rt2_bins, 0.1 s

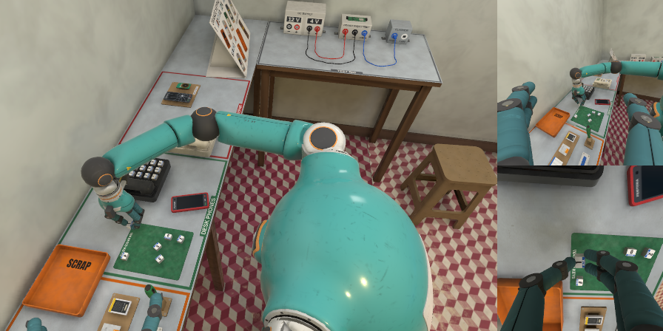R 564 -2 67, -2 0 -100, -97 -22 2, 12, tips 0 -15 145, 12 14 147, -12 14 146. L 326 286 421, 57 -81 -17, -82 -55 -14, 126, tips 0 75 145, 12 -74 147, -12 -74 147. Base. Camera 103 334 879, 18 -61 -77, -96 -29 0

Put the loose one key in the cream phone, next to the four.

0 129 105 136 126 131 125 255 128 128 128 128 128 128 128 128 128 128 128 128 128 128 128 0 128 128 128 128 128 128 128 128 128 128 128 128
